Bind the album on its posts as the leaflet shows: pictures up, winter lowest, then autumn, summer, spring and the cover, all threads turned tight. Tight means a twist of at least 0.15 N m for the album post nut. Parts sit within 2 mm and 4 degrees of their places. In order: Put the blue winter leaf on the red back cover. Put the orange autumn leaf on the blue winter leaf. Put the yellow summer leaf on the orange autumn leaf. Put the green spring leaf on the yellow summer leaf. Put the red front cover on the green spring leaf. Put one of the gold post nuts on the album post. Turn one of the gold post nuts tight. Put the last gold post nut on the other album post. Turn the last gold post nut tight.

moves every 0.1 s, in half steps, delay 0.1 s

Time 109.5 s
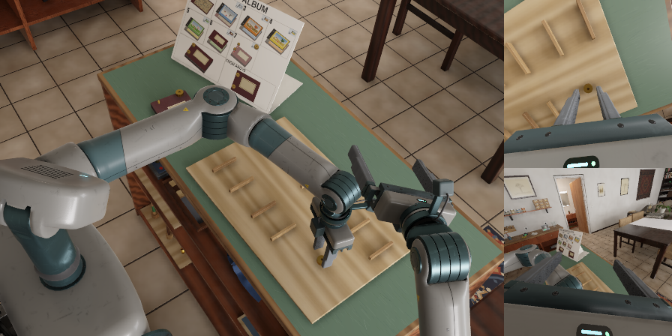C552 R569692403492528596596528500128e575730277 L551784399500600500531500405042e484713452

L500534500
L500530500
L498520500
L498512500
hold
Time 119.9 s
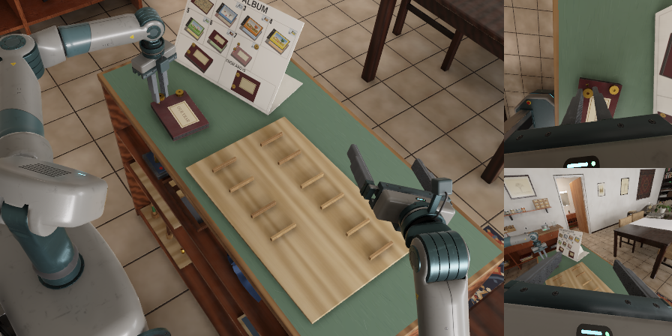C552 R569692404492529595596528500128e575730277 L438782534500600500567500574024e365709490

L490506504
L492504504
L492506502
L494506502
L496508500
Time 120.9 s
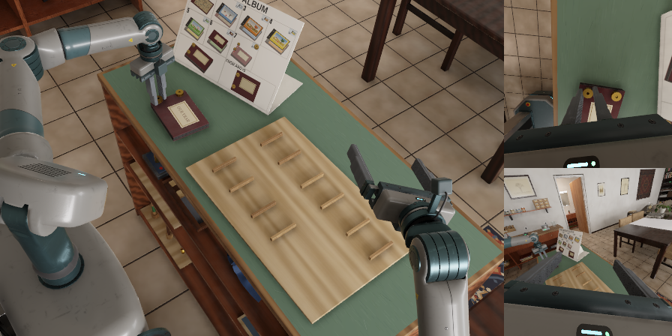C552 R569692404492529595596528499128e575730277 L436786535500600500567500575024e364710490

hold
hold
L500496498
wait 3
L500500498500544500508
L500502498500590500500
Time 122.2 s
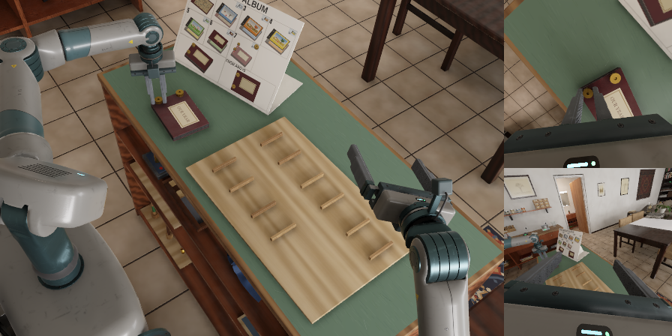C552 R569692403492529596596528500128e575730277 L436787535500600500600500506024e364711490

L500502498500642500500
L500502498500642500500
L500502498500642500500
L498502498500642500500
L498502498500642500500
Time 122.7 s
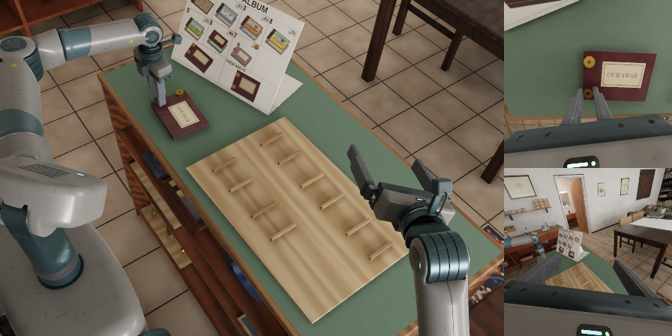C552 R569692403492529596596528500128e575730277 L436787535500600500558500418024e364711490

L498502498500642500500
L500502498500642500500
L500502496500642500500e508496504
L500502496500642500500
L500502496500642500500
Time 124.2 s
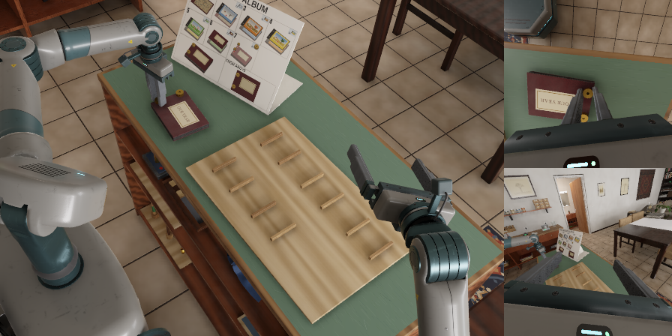C552 R569692404492529596596528500128e575730277 L436787535501600500430500571024e364711490

hold
hold
hold
L500498498
hold
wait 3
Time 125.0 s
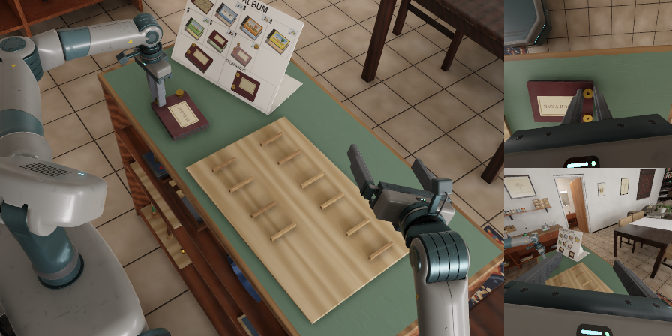C552 R569692404492529595596528500128e575730277 L436787535500600500436500577024e364711489

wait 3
L500498498500500500510
L500498498500500500509
hold
hold
L498496496500490500500
L498498496500450500500
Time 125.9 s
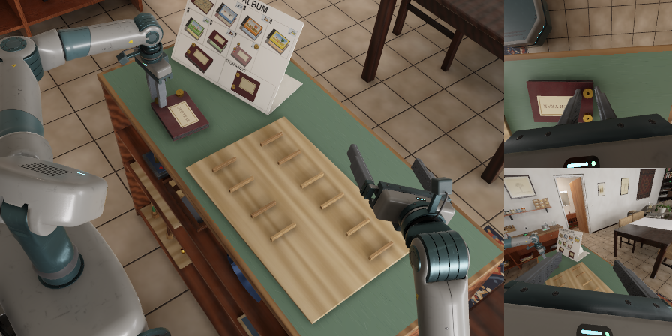C552 R569692404492529595596528500128e575730277 L436787535500600500436500577033e364711490

L498500496500404500500
L500500498500372500500
L500498498500360500500
L500498498500356500500
L498496498500356500500
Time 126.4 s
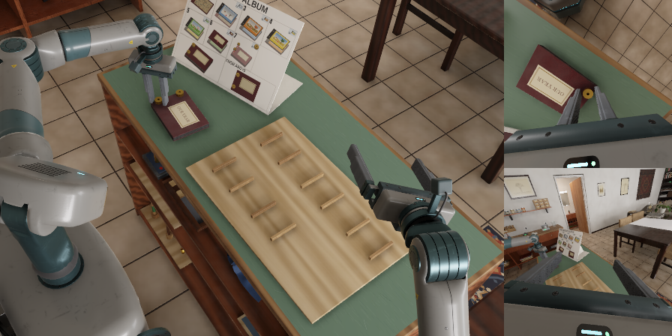C552 R569692404492529595596528500128e575730277 L436787535500600500401500515033e364711490

L500496498500356500500e506498502
L500496498500356500500
L500498498500356500500
L500496498500354500500
L500496498500354498500
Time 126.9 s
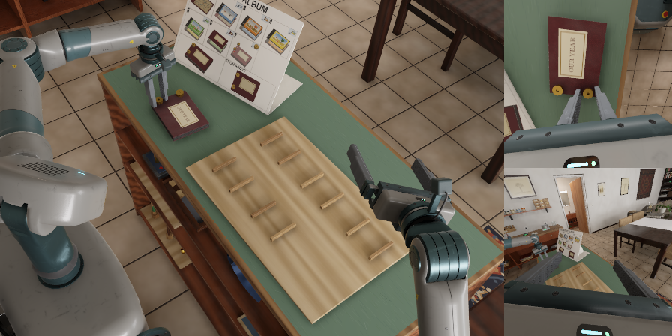C552 R569692404492529595596528500128e575730277 L436787535500600500437500423033e364711490

L500496496500354498500
L498498496500356500500e504498502
L498496498500356500500
L500496498500356500500
L500496498500356500500
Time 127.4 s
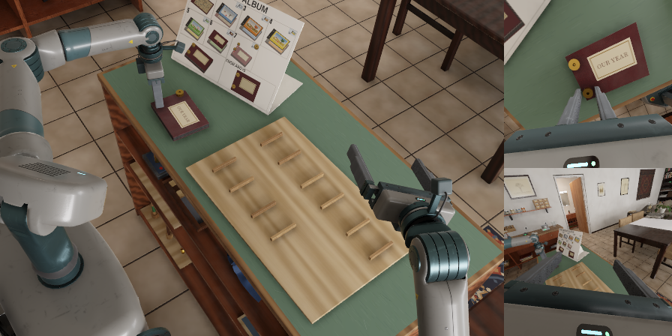C552 R569692404492529595596528499128e575730277 L436787535500600500535500406033e364711490

L500496498500356500500
L498496498500354500500
L500498498500354500500e504494502
L500498496500354500500
L500496498500356500500
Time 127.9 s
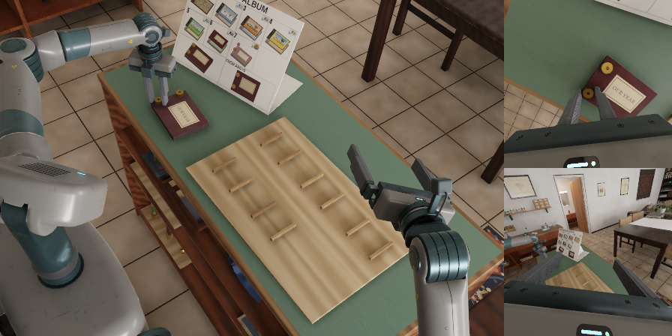C552 R569692404492529595596528500128e575730277 L436787535500600500598499483033e364712489

L498496496500356502500
L498496498500356502500
L500496496500356500500
L500496498500356500500
L500496498500356500500
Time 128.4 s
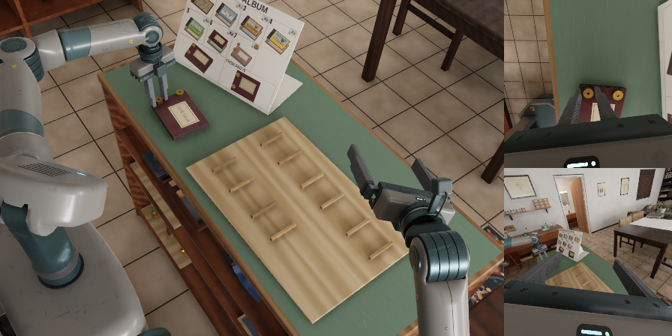C552 R569692404492529595596528499128e575730277 L436787535500600500565500576033e364711490

L500496498500354500500
L500498498500366500500e506500502
L500498498500406500500
L498498498500450500500
hold
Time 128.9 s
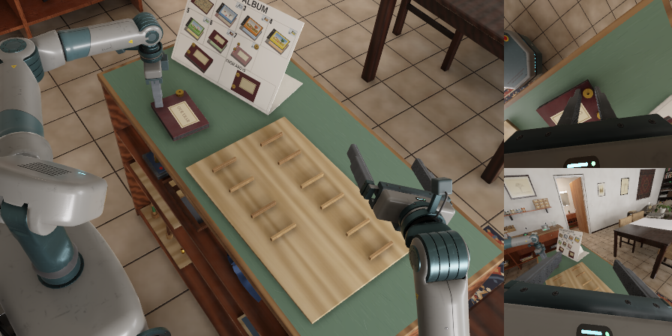C552 R569692404492529595596528500128e575730277 L436787535500600500481500598033e364712489

L500498496500496500489
L500496498
hold
hold
L500496498500510500497
L500496498500550500500
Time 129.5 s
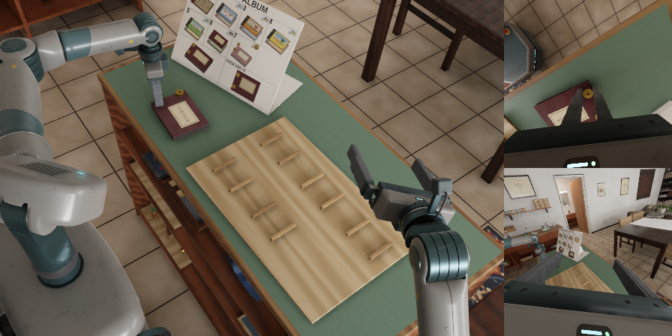C552 R569692404492529595596528499128e575730277 L436787535500600500478500597024e364712489

L500496496500594500500
L500498496500628500500
L500498496500640500500e504494502
L500498496500644500500
L500498496500646500500
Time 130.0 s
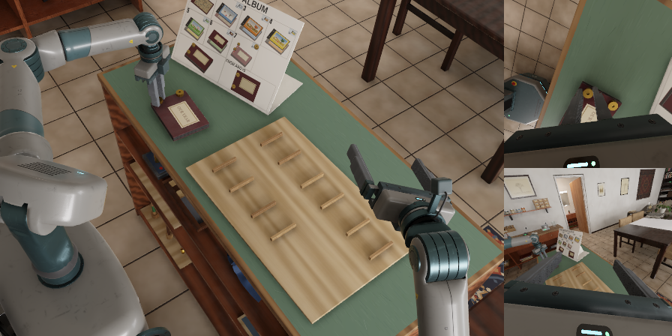C552 R569692404492529595596528499128e575730277 L436787535500600500548500588024e364712490

L500498496500646500500
L500498496500646500500
L500498498500646500500
L498498498500644500500
L498498498500644500500
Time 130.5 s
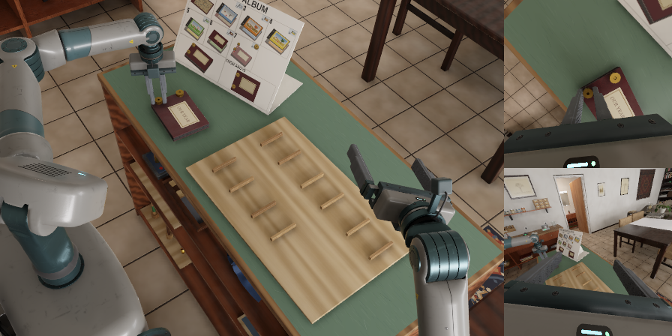C552 R569692404492529595596528499128e575730277 L436787535500600500600500503024e364711490

L498498498500644500500
L498498498500646500500e504494502
L498498498500646500500
L498498498500646500500
L498498498500644500500
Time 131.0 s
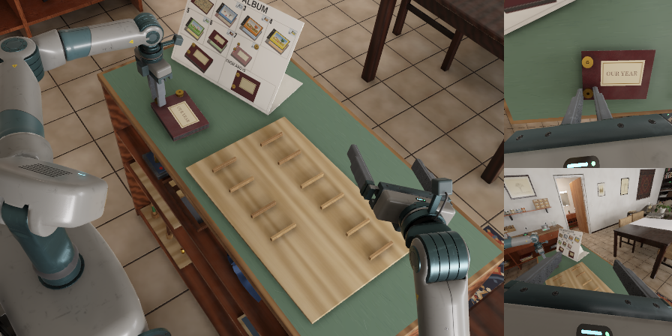C552 R569692403492529595596528499128e575730277 L436787535500600500553500415024e364711490

L498498498500644500500
L498498498500644500500
L498498498500646500500
L498498498500646500500
L500498498500646500500e506498502
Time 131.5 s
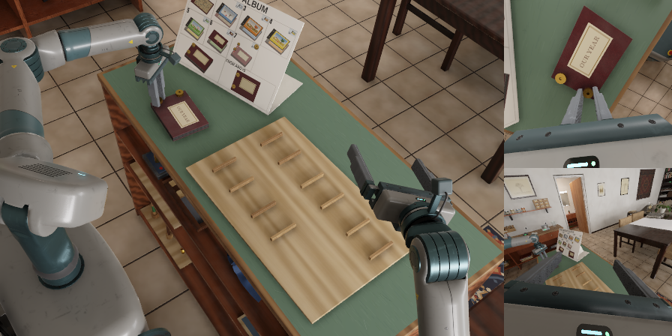C552 R569692404492529595596528500128e575730277 L436787535500600500454500411024e364712490

L500498498500644500500
L500498498500644500500
L500498498500644500500
L500498498500646500500
L500498498500646500500e508496504
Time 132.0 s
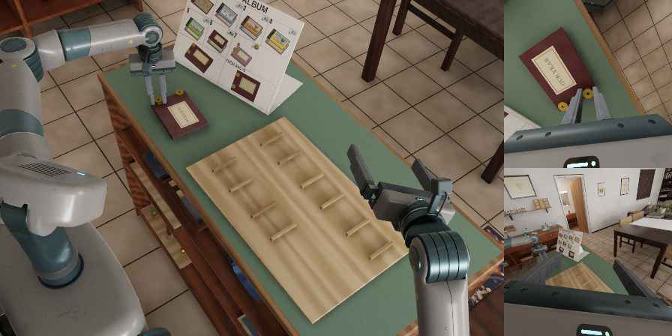C552 R569692404492529595596528500128e575730277 L436787535500600500400500495024e364711490

L500498498500646500500
L500498498502634500500
L500498498502594500500
L500498498500550500500
L500498498500518500500
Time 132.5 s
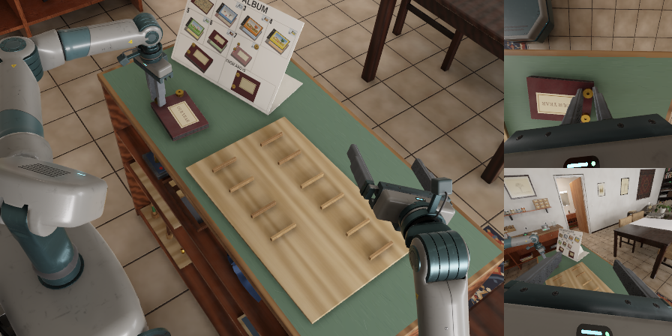C552 R569692404492529595596528500128e575730277 L436787535500600500434500575024e364711490

hold
hold
L500498498500500500509
hold
hold
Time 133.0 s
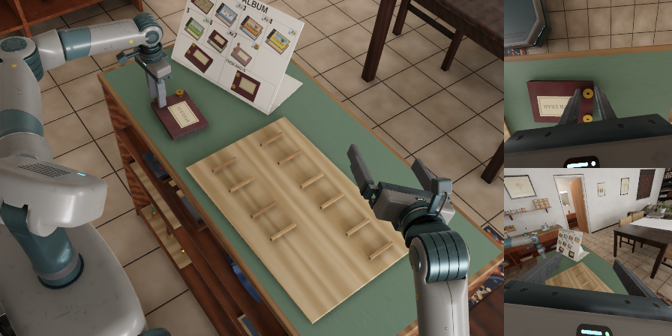C552 R569692404492529595596528499128e575730277 L436787535500600500437500578033e364711490

L500498496500470500500
L500496496500426500500
L500496496500386500500
L500496498500364500500
L498498498500356500500
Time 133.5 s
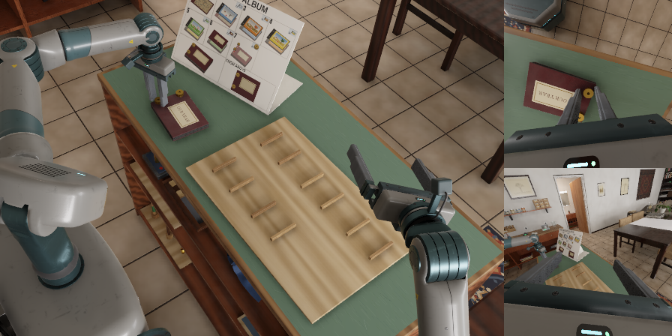C552 R569692404492529595596528500128e575730277 L436787535500600500411500545033e364711490

L498498498500354500500e504494502
L500498498502354500500
L500496498502356500500
L500496498500356500500
L500496498500356500500
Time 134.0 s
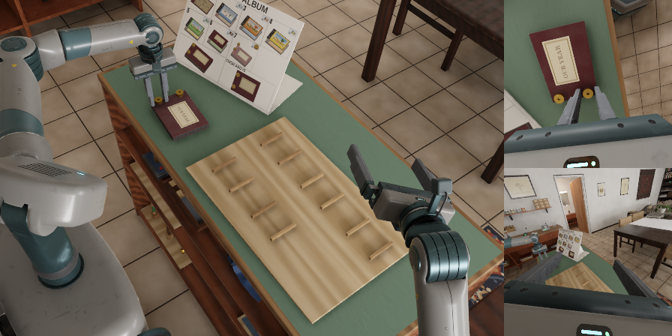C552 R569692404492529595596528500128e575730277 L436787535500600500416500446033e364711490

L500498498500354498500
L500498496500354500500
L498498496500354500500
L498496498500356500500
L500496498502356500500e504496502
